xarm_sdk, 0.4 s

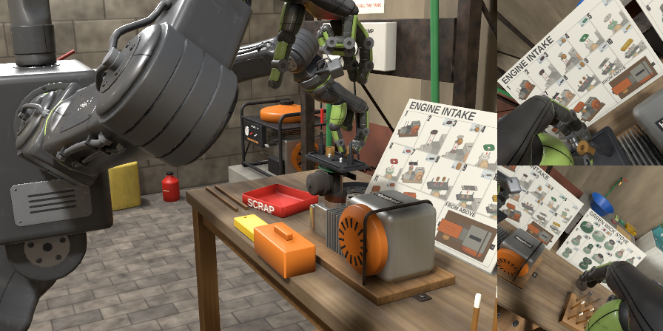R 351 -319 398, 0 0 -100, 100 0 0, 96, tips 15 -12 123, 23 106 124, 6 106 125, -10 40 67, -21 39 60. L 581 -17 217, 1 1 -100, -100 -5 -1, 9, tips 15 -35 124, 24 -59 125, 6 -58 125, -10 -43 56, -22 -42 51. Base. Camera 6 -954 474, 35 90 -26, 93 -37 -4
right.set_servo_cartesian([350.5, -318.6, 398.2, -179.9, -0.1, 89.9])
right.set_gripper_position(850)
right.move_thumb(15.1, -12.3, 123.0)
right.move_index(23.2, 105.5, 124.3)
right.move_middle(6.1, 106.3, 125.3)
right.move_ring(-10.1, 39.6, 66.7)
right.move_little(-21.1, 38.7, 60.0)
left.set_servo_cartesian([581.2, -17.1, 217.3, -179.4, 0.5, -87.0])
left.set_gripper_position(77)
left.move_thumb(14.8, -34.6, 123.7)
left.move_index(23.7, -58.7, 125.1)
left.move_middle(6.2, -57.8, 125.0)
left.move_ring(-10.0, -43.3, 55.7)
left.move_little(-21.9, -41.9, 50.7)
base.move(0.0, 0.0, 0.0)

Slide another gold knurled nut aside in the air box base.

right.set_servo_cartesian([350.2, -318.5, 398.3, -179.9, -0.1, 89.9])
right.move_thumb(14.9, -12.0, 123.1)
right.move_index(22.6, 105.6, 124.2)
right.move_middle(5.4, 106.3, 125.3)
right.move_ring(-10.2, 39.7, 66.6)
right.move_little(-21.4, 39.0, 60.6)
left.set_servo_cartesian([582.3, -18.1, 203.8, -179.8, 0.1, -87.9])
left.set_gripper_position(0)
left.move_thumb(15.8, -46.6, 119.6)
left.move_index(23.0, -53.0, 123.1)
left.move_middle(5.6, -52.6, 123.2)
left.move_ring(-10.1, -43.5, 55.6)
left.move_little(-21.4, -41.5, 51.1)
base.move(0.0, -0.1, 0.0)
